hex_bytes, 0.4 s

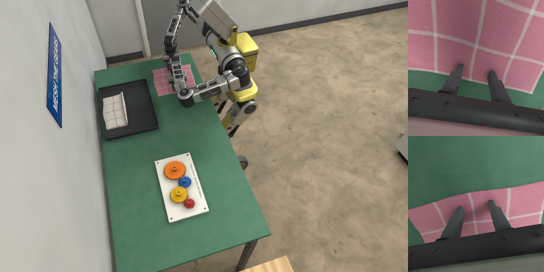R -220 1245 1507, 0 100 0, 97 0 24, 46. L -168 1245 1304, 0 100 0, 97 0 24, 46. Base. Camera 1259, 0 80 60, 100 0 0

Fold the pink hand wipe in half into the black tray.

8007FE81A7FA8057FEC5F80280381D806803801C5E800800800
